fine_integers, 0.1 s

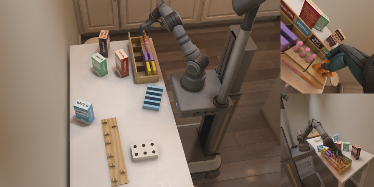R 279 -432 144, 0 -2 -100, 100 1 0, 9, tips 12 28 105, 17 51 105, 3 49 106. Base. Camera 534 1112 1373, -9 -64 -76, -99 14 1
27872,-43166,14418,22060,22212,-203,906,1204,2838,10454,1711,5069,10496,299,4940,10562,0,0,0

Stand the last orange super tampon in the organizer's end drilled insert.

27814,-43195,13634,22065,22216,-206,0,1171,3826,10160,1686,4625,10365,343,4529,10375,9,-8,1
